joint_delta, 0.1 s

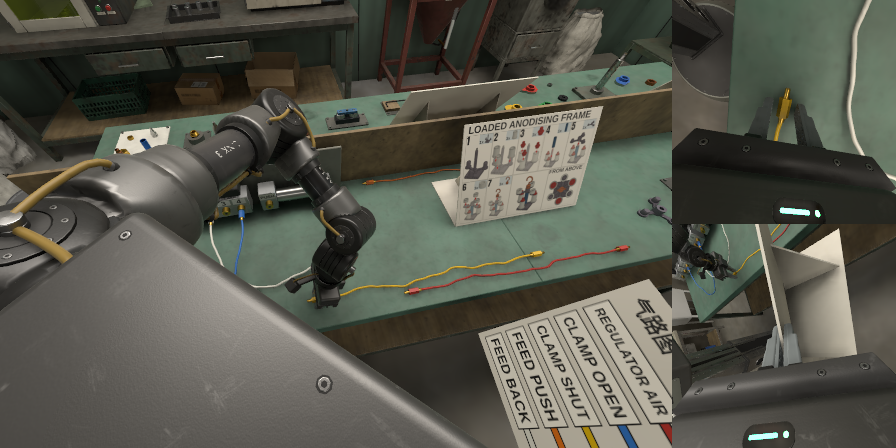R joints 86 93 -82 130 -64 29 105, 330 -375 319, 6 62 -79, 53 -69 -50, 3. L joints 74 21 -127 112 -65 -20 136, 311 225 14, -16 16 -97, 72 69 0, 31. Torso joints 871. Base. Head 33 55. Camera 111 38 736, 48 31 -82, 54 -84 0

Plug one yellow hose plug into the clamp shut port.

R500501500499500503500497 L500500500500500500500469 B500500500
